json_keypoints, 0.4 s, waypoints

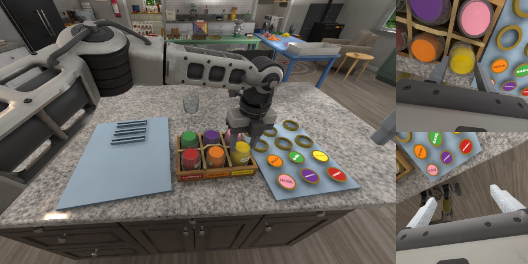R 357 -330 248, 0 0 -100, 0 -100 0, 110. L 447 -70 99, 0 0 -100, 31 -95 0, 52. Base. Head 9 42. Camera 123 13 427, 74 12 -67, 16 -99 0
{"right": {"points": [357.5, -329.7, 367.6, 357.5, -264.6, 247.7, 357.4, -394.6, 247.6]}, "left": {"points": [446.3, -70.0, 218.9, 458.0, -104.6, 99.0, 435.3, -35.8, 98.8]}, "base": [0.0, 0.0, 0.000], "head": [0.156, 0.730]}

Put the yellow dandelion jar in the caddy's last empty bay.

{"right": {"points": [357.3, -329.6, 367.7, 357.2, -264.5, 247.8, 357.1, -394.5, 247.7]}, "left": {"points": [445.3, -69.8, 205.4, 459.3, -111.6, 85.6, 432.0, -28.6, 85.3]}, "base": [-0.2, 0.0, 0.000], "head": [0.158, 0.730]}
